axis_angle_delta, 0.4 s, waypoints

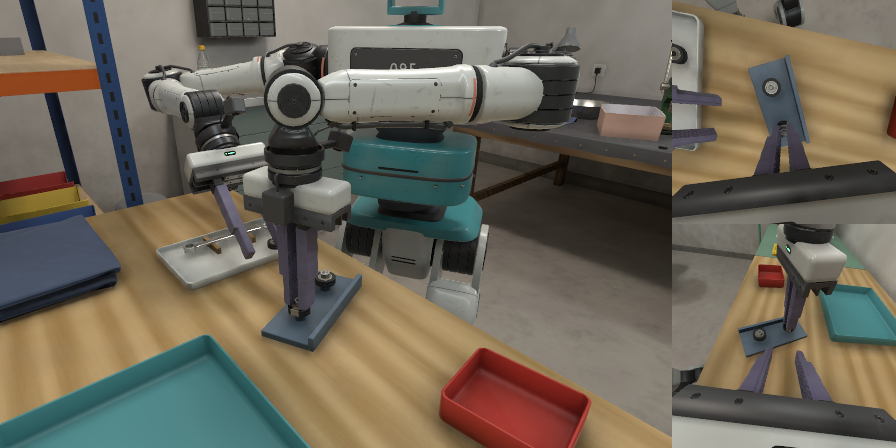R 459 -126 875, 41 62 -67, 84 -55 0, 42. L 527 -36 846, 1 0 -100, 18 98 0, 12. Base. Camera 964 186 1175, -85 -33 -42, -36 93 0

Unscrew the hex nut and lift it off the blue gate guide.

right position: 0.0 0.0 0.0
left position: 0.0 0.0 0.0; rotation: -0.01 0.01 1.00 53.8; gripper: 0.9
